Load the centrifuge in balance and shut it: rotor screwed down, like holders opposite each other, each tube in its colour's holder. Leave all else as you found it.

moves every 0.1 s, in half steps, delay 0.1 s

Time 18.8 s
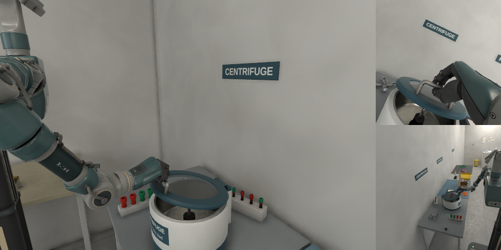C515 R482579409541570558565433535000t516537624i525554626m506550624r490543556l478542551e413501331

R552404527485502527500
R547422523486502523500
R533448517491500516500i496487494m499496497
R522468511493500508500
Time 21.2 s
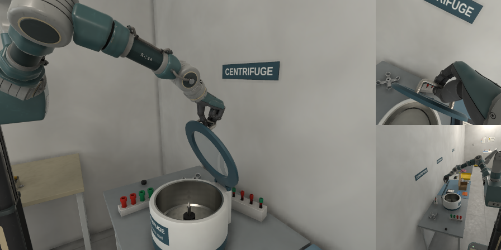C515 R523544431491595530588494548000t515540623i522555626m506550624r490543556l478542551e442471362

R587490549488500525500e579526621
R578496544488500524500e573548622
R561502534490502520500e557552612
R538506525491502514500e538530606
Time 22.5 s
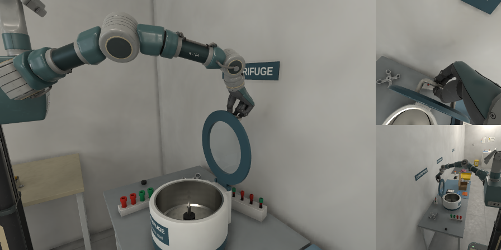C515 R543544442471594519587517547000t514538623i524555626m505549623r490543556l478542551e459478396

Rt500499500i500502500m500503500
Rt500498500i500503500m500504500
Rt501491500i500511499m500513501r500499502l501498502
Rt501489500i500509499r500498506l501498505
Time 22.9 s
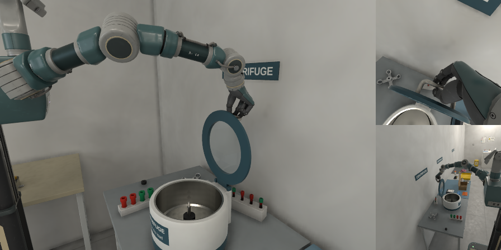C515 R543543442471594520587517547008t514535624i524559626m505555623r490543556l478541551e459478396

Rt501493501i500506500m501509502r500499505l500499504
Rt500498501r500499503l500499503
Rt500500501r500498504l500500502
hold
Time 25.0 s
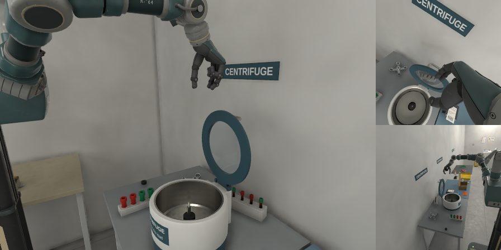C515 R509509419482598511582509557050t515515625i524579626m506579625r490540566l479539560e429468350

R388472456490480484500
R395494473490482486500
R411520495492486487500
R433550521493484487500
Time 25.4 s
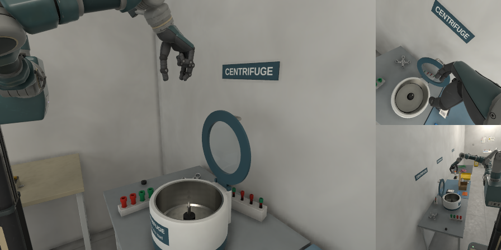C515 R488505411493600504574502567050t515515625i524579626m506579625r490540566l479539560e421488336

R450576545492482487500
R466594561490482484500
R482600570491482482500
R493592567491482482500
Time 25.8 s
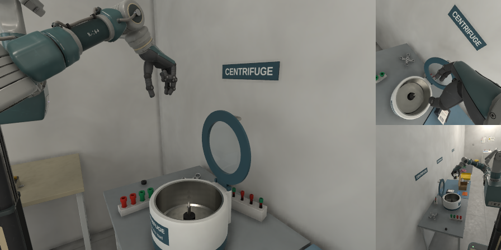C515 R480521420505600499566498575050t515515625i524579626m506579625r490540566l479539560e423503336

R500580559492484485500
R499562548495486488500
R503544537499490491500
R504522520
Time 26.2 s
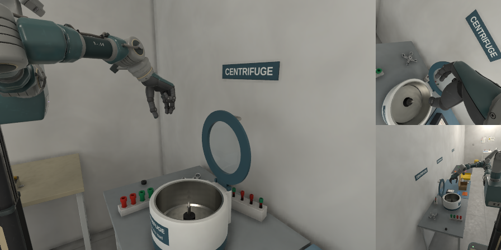C515 R480537431515599495557496582050t515515625i524579626m506579625r490540566l479539560e424483340

R499508508501498498500
hold
hold
hold
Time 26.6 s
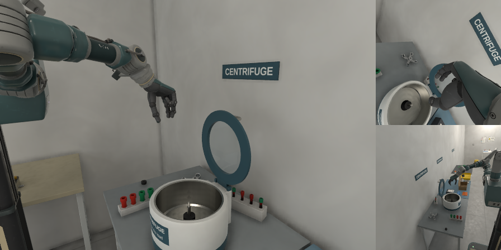C515 R480539432516599495555495583050t515515625i524579626m506579625r490540566l479539560e425482340

hold
hold
R500500500
R502504494501500498500
R504512489501500496500
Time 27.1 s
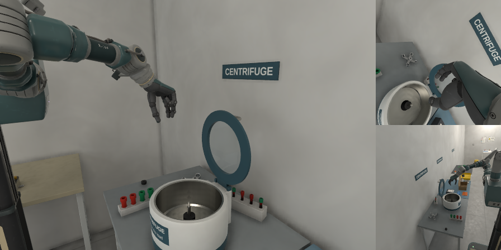C515 R481539432516599495555495583050t515515625i524579626m506579625r490540566l479539560e425483340

R505522485502500494500e493574481
R506528487502500494500
R506536494502498494500
R505540506502494492500
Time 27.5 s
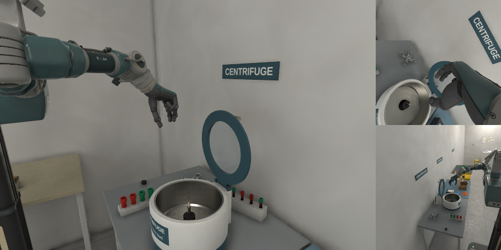C515 R483544429520598497555492583050t515515625i524579626m506579625r490540566l479539560e423498337

R502544521502492492500e503610503
R499542535502490492500e508648521
R496538553503488490500e514638536
R494532559503486490500e514602542
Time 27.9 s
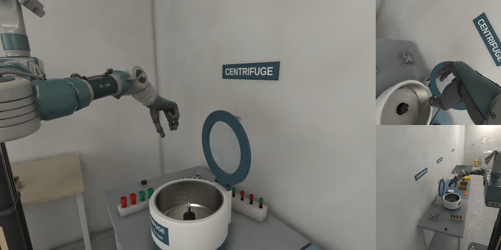C515 R484553434525597501548487586050t515515625i524579626m506579625r490540566l479539560e425524341

R488524563503486490500e515582545
R487516561502488492500e515566545
R488508553501488492500e513550538
R490504539500492494500e510534528
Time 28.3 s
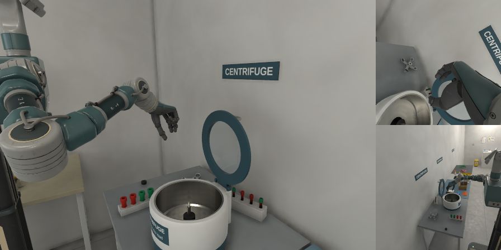C515 R482557447531595505539483590050t515515625i524579626m506579625r490540566l479539560e429539350

R493502523501496496500e504516514
R495500509e499504504
hold
hold
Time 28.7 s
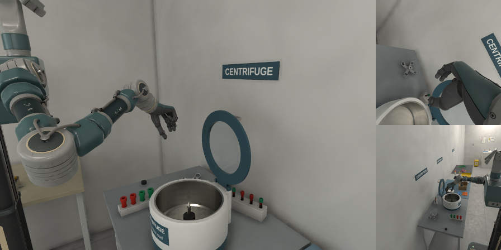C515 R481558451533594506536481592050t515515625i524579626m506579625r490540566l479539560e429541353

hold
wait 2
R496498501
R494498500
hold
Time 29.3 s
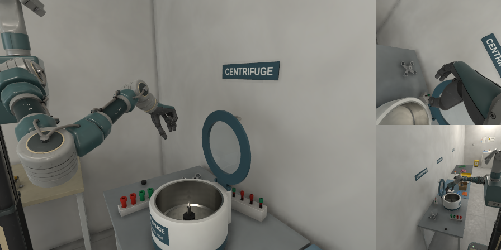C515 R481558451533594507536481591050t515515625i524579626m506579625r490540566l479539560e429541352

hold
R499500504
R503510511
R507526523498498499500
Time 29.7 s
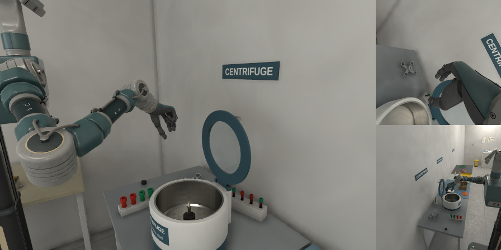C515 R482559451533594507536481591050t515515625i524579626m506579625r490540566l479539560e430542353

R516546543497496497500
R524566558496494492500
R528584570492492487500
R529594574488488484500
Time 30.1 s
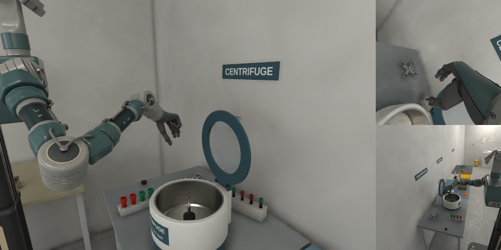C515 R487572462537593505531483593050t515515625i524579626m506579625r490540566l479539560e432552365

R530598577487486481500
R531602575488486479500
R530602572488486479500
R530604572488484479500
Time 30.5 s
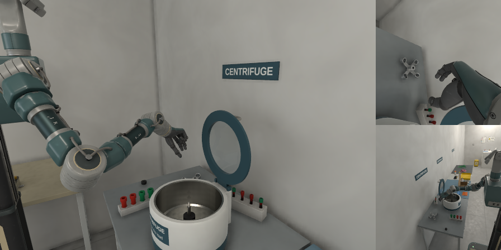C515 R495592478548587500520489597050t515515625i524579626m506579625r490540566l479539560e433562380

R530604572488484479500
R528606572488484479500
R525604573488486479500
R524604570490486480500
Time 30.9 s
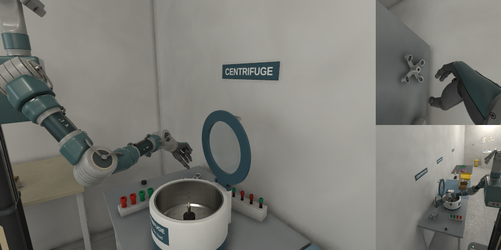C515 R502614493560580499508496600050t515515625i524579626m506579625r490540566l479539560e432567398

R519594565492490485500
R517578554495494490500
R510556541497496495500
R507534525
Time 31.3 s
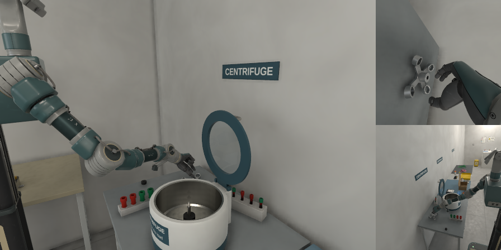C515 R506631505567575498502500600050t515515625i524579626m506579625r490540566l479539560e432568416

R501516511
hold
hold
hold
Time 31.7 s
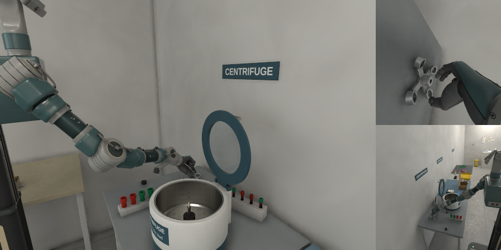C515 R507633506567574499502500600050t515515625i524579626m506579625r490540566l479539560e432568419

R502508513
R505518523
R506526527
R504532520t500505500i500497500m500497500
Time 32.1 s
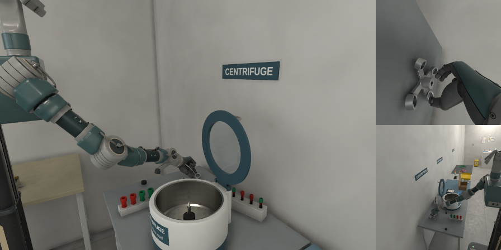C515 R508636510567575499502500600050t515515625i524579626m506579625r490540566l479539560e432566425

R500532513t500507500i500495500m500495500
R497524503i500495500m500495500
R496512499t500505500i500494500m500495500
Rt500505500i500494500m500495500
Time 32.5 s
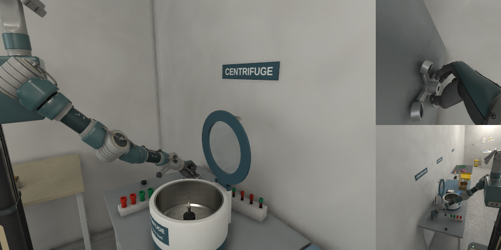C515 R509642511567574499502500600037t515522625i524573626m506573625r490540566l479539560e432564432

Rt500505500i500494500m500495500
Rt500506500i500494500m500495500
Rt500501499i500494500m500495500
Ri500499499m500495500
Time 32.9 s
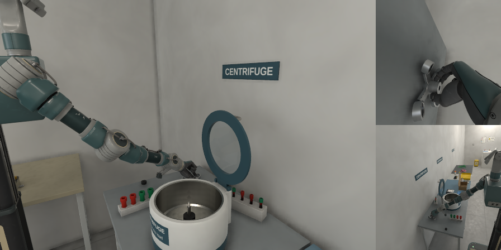C515 R509642511567574499502500600028t515525625i524568626m506567625r490540566l479539560e432564432

Rt500504499i500497499m500500499
Rt501513498i499495499m500498499r500500499l500500499
Rt502521495i499491498m500495498r500500497l500500497
Rt502525493i498487497m500491497
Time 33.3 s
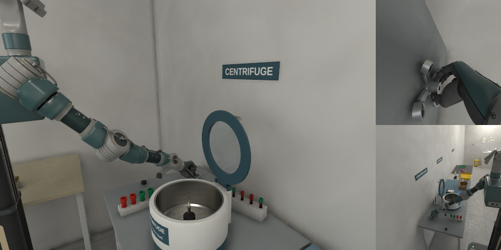C515 R509642511567574499502500600026t515526625i524568626m506567625r490540565l479539559e432564432

Rt502523493r500500497l501500497
Ri498486496m499490496r500500497l501501498
Rr500500497l501501498
Ri498487496r500500497l500500498
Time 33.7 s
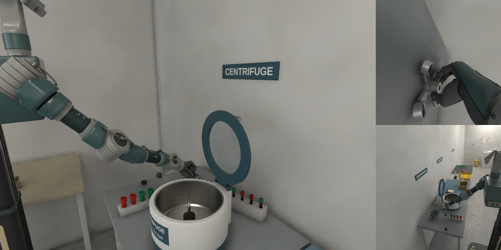C515 R509642511567575499502500600025t515527625i524567626m506566625r490540561l479540555e432564432

hold
R494496498m500491497r500500497l500500498
hold
hold
Rr499501499l500501498
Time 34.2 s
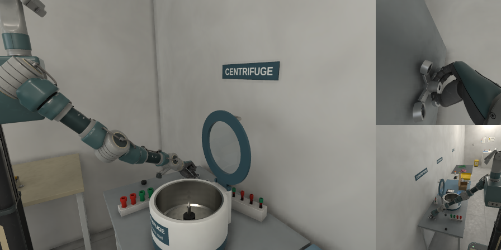C515 R509642511567575499502500600025t514527625i524567626m506566625r491540558l479540553e432565431

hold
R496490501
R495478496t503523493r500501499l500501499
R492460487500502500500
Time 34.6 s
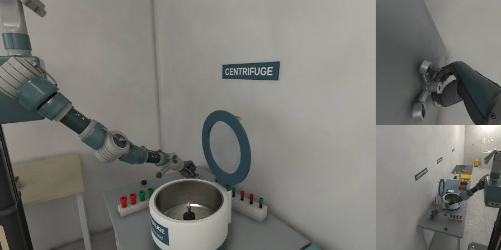C515 R509640511567574499502500600025t514527625i524567626m506566625r490541557l478541551e432566429

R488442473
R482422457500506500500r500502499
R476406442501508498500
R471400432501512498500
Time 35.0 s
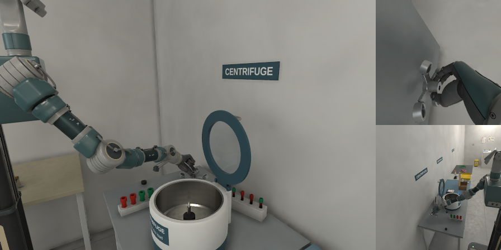C515 R505625502567575497506499600006t516539622i523560624m506560623r490543556l478542550e430570412

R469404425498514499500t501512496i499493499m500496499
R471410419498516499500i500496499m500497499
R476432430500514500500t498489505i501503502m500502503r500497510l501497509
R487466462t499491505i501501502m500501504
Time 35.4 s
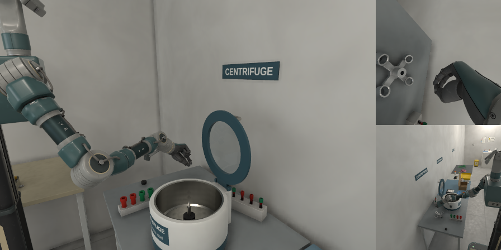C515 R500607486566574490516500599000t516545620i523556624m506556622r490542558l478541552e427571394

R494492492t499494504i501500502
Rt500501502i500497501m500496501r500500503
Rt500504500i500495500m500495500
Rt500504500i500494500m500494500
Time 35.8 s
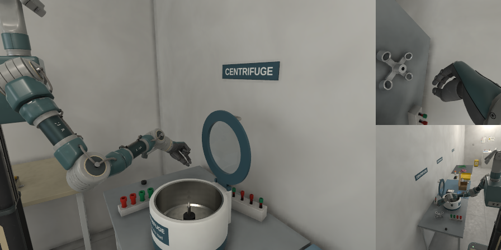C515 R499606485566575489517500599000t515540625i524555626m506555626r490540566l479539559e427570393

Rt500505499i499497499m500498499
R498502512t500499499i500503499m500503499
R499510529501498503500t500486500i501513501m501515500
R495536536501492511500t500475501i501519501m500521501
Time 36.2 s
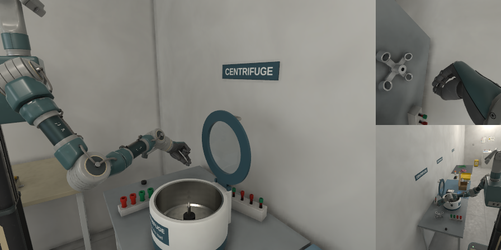C515 R500607487565575490516499599003t515539624i524557626m506558625r490540566l479539559e428571395

R489570534500486519500t500475500i500522500m500522500
R486590519501484523500
R484596505503484524500
R485578495503488518500
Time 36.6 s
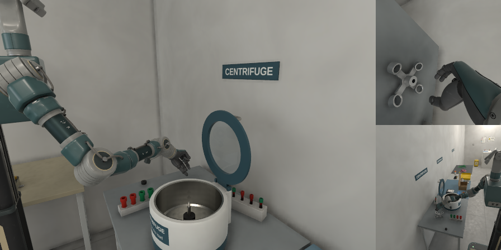C515 R497625492554584496506501600049t515515624i524579626m506579625r490540566l479539559e431569399

R487554494503494509500
R492526498
R494510500499500502500
hold
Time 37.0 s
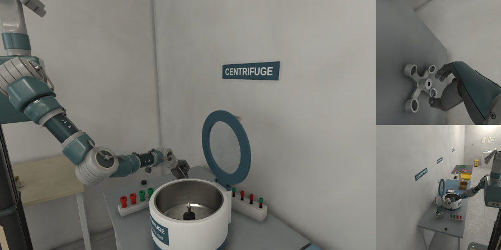C515 R496633491550587499503500600050t515514624i524579626m506580625r490540566l479539559e431569400

hold
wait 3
R499498502
hold
hold
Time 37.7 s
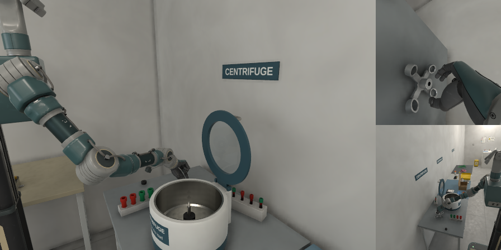C515 R496633491550587498503500600050t515514624i524579626m506580625r490540566l479539559e431569400

hold
R496510507
R496522511
R496532511
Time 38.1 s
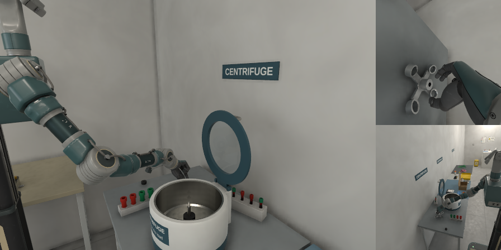C515 R496635492550587498503500600050t515514624i524579626m506580625r490540566l479539559e431569402

R498534508t500504500i500497500m500497500
R497530503t500506500i500495500m500495500
R497520501i500495500
R496510499t500504500i500494500m500495500
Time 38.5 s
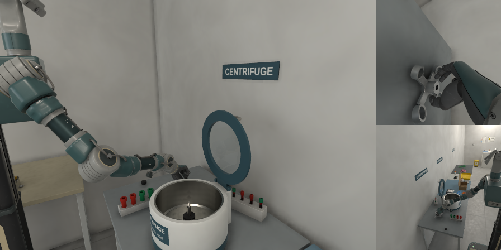C515 R496641493550587498503500600041t515519624i524575626m506575625r490540566l479539559e430570406

Rt500503500i500494500m500495500
Rt500503500i500494500m500495500
R497498501t500503500i500494500m500495500
Rt500503500i500494500m500495500
